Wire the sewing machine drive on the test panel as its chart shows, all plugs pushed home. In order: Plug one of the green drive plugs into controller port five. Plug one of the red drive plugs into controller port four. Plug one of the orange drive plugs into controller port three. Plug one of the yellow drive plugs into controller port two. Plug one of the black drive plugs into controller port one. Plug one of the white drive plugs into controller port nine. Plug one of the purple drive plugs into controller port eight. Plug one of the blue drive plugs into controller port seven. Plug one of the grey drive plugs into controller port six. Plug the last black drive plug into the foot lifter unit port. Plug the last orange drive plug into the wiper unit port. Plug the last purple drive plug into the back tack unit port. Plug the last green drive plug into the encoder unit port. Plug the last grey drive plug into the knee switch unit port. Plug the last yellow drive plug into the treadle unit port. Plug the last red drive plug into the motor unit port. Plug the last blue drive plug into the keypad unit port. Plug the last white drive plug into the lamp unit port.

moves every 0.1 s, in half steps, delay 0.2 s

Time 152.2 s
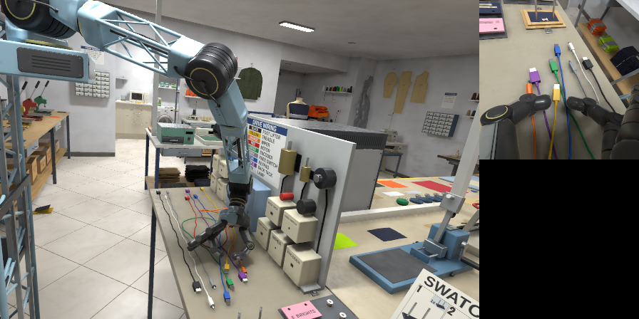C514 R505639450491571430401486499025t500474658i530625657m500523660r470625657e479494441

R500516500
hold
hold
hold
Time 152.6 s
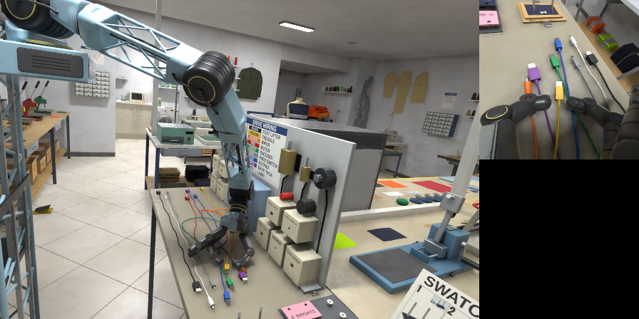C514 R506643450490571430401487500025t500475658i530625657m500523660r470625657e478499442

hold
Rt500504500m500496500
Rt500505500m500495500
Rm500495500
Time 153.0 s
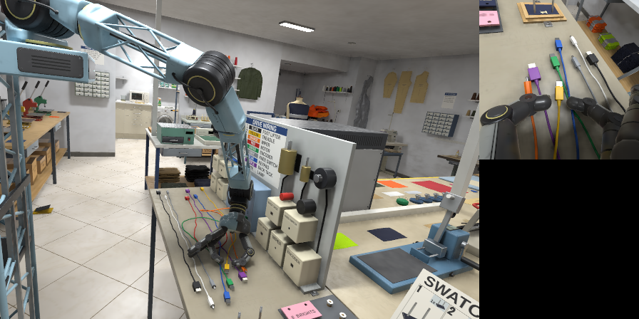C514 R506644450491571431401487500025t500475658i530625657m500523660r470625657e478499442

Rt500504500m500495500
Rt500503500m500495500
Rt500503500m500495500
Rt500503500m500495500
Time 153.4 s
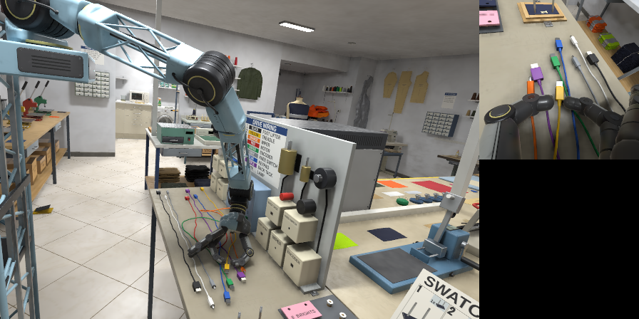C514 R506644450491571431401487500014t500479658i530625657m500517660r470625657e478499442

Rt500504500m500495500
Rt500504500m500495500
Rt500503498i500499501m500493496r500499501
Rt500511494i500493506m500482489r500495504
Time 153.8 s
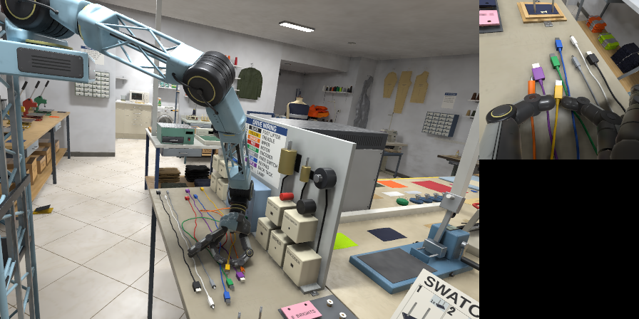C514 R506644450491571431401487500008t500482658i530625657m500513661r470625657e478499442

Rt500517489m500472480r500493506
Rt500519488i500493506m500470478r500493506
Ri500492506r500492506
Rt500520487i500492506r500492506
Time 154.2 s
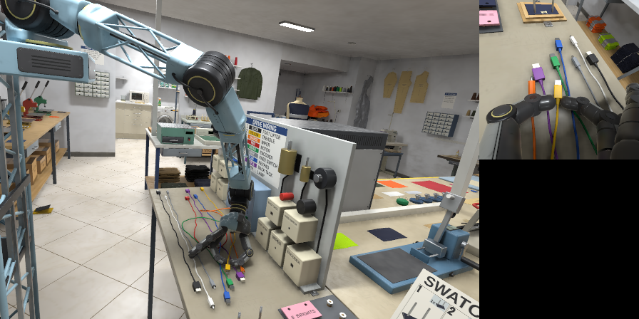C514 R506644450491571431401487500007t500482658i530619662m500512661r470621660e478499442

Ri500492506r500492506
Ri500492505r500492506
Ri500492505
hold
